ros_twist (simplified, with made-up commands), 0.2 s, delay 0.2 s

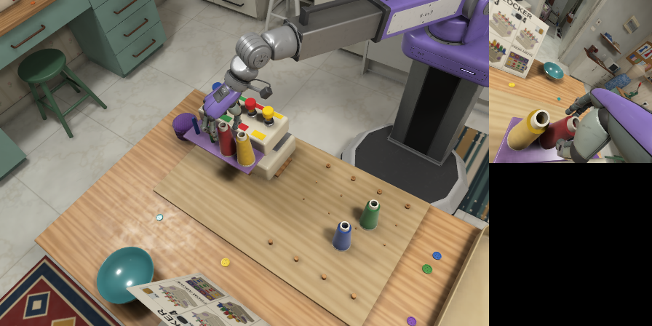R 820 -278 253, 1 -2 -100, 92 -39 1, 45, tips 15 17 122, 24 78 123, 6 77 123, -9 31 78, -18 32 70. Base. Camera 1230 266 1037, -37 -45 -81, -65 75 -11

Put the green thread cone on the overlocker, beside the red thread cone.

twist: {linear: {x: -0.005, y: 0.005, z: 0.093}, angular: {x: 0.00, y: 0.00, z: 0.00}}
gripper: {position: 0.048}
thumb: {thumb_x: -0.001, thumb_y: -0.006, thumb_z: 0.000}
index: {index_x: 0.000, index_y: 0.009, index_z: 0.000}
middle: {middle_x: 0.000, middle_y: 0.011, middle_z: 0.000}
ring: {ring_x: 0.000, ring_y: 0.000, ring_z: 0.000}
little: {little_x: 0.000, little_y: 0.000, little_z: 0.000}
cmd_vel: {linear: {x: 0.000, y: 0.000}, angular: {z: 0.00}}
